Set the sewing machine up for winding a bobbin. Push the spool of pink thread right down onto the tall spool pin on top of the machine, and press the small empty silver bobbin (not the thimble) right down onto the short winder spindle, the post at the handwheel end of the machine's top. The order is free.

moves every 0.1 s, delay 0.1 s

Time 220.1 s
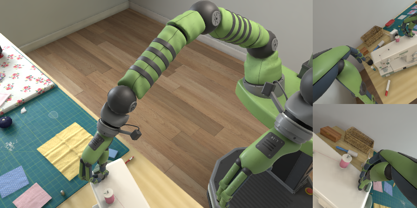C544 R454684362496600496426494433015t515525647i523555644m506555644e535607453 L545636326500600500582500557118t515527641i523390644m506390644e659570364

Rt500508500i500497499
R501505501
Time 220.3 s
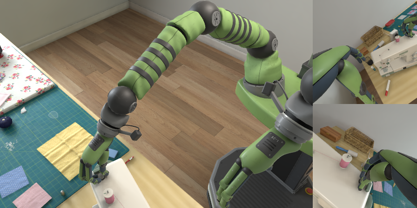C544 R454685362495600495426494433015t515524647i523555643m506555644e535607453 L545636326500600500582500557118t515527641i523390644m506390644e659570364

hold
hold
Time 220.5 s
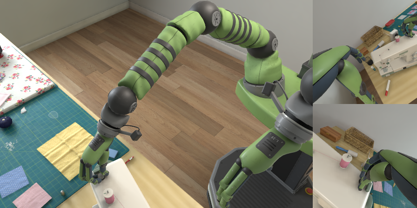C544 R454685362495600495426494433016t514524647i523555643m506555644e535607453 L545636326500600500582500557118t515527641i523390644m506390644e659570364

R501503501
R502501502
R502500502
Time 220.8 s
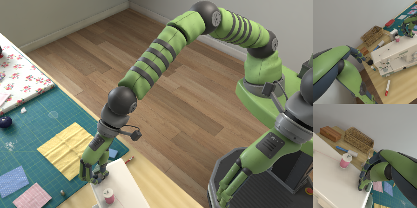C544 R454685362495600496426494433016t514524647i524555643m506555644e535607453 L545636326500600500582500557118t515527641i523390644m506390644e659570364

R503498502
hold
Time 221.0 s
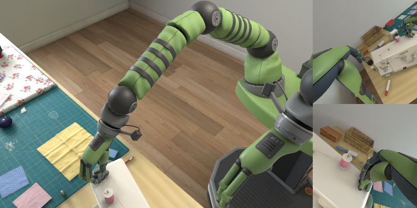C544 R454685362496600496426494433015t514525647i524555644m506556644e536607453 L545636326500600500582500557118t515527641i523390644m506390644e659570364

hold
hold
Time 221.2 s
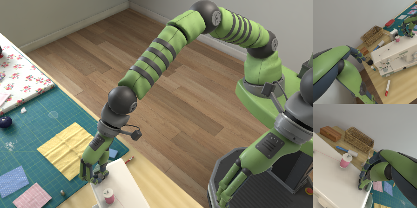C544 R455685362496600496426494433015t514526647i524556644m506557644e536607453 L545636326500600500582500557118t515527641i523390644m506390644e659570364

R501499501t501505500
R500499500t500501500i500499500m500499500
Rt500499500i500501500m500501500
R500499500t500499500
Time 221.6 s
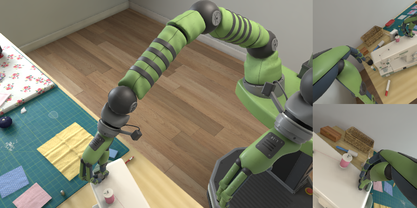C544 R454685362496600496426494433016t514525647i524556644m506557645e536607453 L545636326500600500582500557118t515527641i523390644m506390644e659570364

R500495500t500498500i500502500m500502500
R500490500t500498500i500503500m500503500
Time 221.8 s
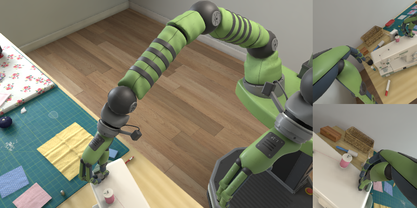C544 R454685362496600496426494433018t514524647i524557644m506558644e536607453 L545636326500600500582500557118t515527641i523390644m506390644e659570364

R501481501t500494500i500507500m500507500
R503472502t501493500i500507500m500507500
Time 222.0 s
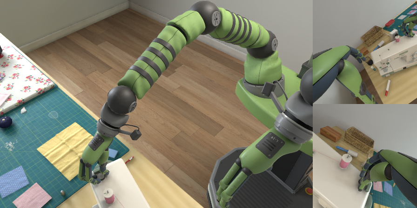C544 R454683362496600496426494433021t514522647i524559644m506559644e536607453 L545636326500600500582500557118t515527641i523390644m506390644e659570364

R510464509t501495500i499505500m500505499
R518460517
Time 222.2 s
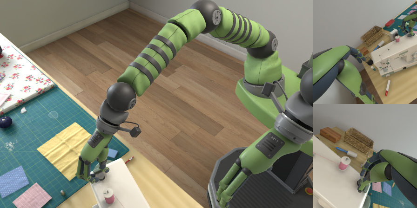C544 R455678362496600496426494433031t514518647i524564644m506565644e537604455 L545636326500600500582500557118t515527641i523390644m506390644e659570364

R527460524
R531463527
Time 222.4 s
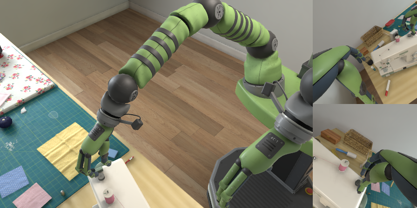C544 R458672365496600496426494433033t515517647i523565644m506565644e540598459 L545636326500600500582500557118t515527641i523390644m506390644e659570364

R529469526
R525476523
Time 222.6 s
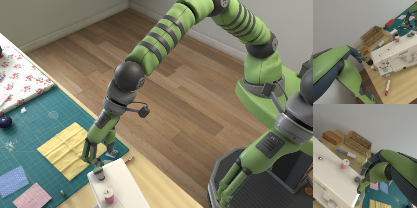C544 R463666370495600495426494433033t515517647i523565644m506566644e544591464 L545636326500600500582500557118t515527641i523390644m506390644e659570364

R518483517
R513488512
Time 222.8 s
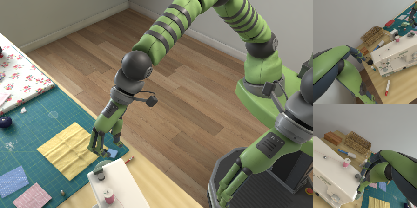C544 R467662373495600495426493433033t515517647i523565644m506566644e547587468 L545636326500600500582500557118t515527641i523390644m506390644e659570364

hold
hold
